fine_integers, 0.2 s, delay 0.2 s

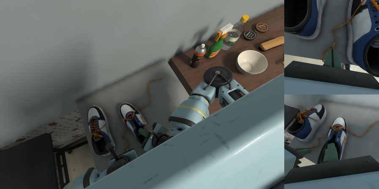R 388 -8 116, 64 28 -72, 40 -92 0, 0. L 363 111 56, 30 -7 -95, -21 -98 1, 3. Base. Camera 307 -37 744, 33 -11 -94, -59 -80 -11
38761,-799,11614,-27222,-5650,-11000,0,36260,11071,5626,30456,-3273,4850,319,0,0,0

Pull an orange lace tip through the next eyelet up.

38755,-810,11620,-27226,-5647,-11000,0,38403,11239,8997,29060,-7724,4771,612,1,-5,0
